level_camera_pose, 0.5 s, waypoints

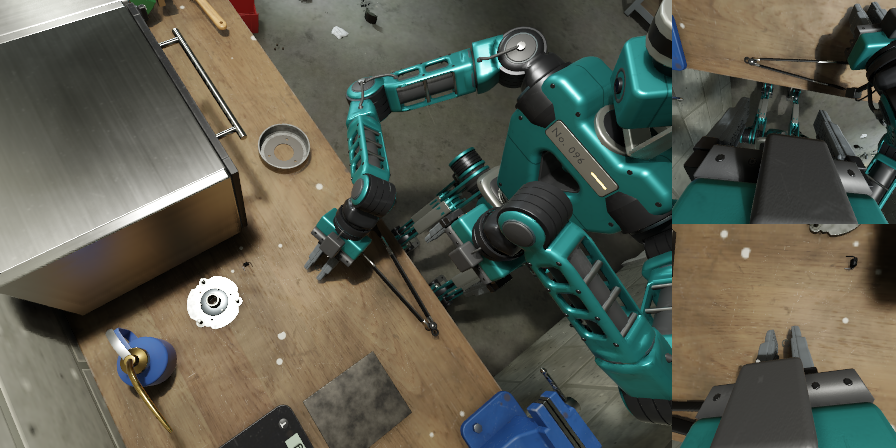R 79 758 186, -36 84 -41, -75 0 66, 22. L 283 578 160, 0 100 0, -55 0 84, 94. Camera 776, 14 93 34, 99 -15 0
R520690296464584459425500566022 L571645290500600500445500584094

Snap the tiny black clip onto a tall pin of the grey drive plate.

R520690296465584459425501566008
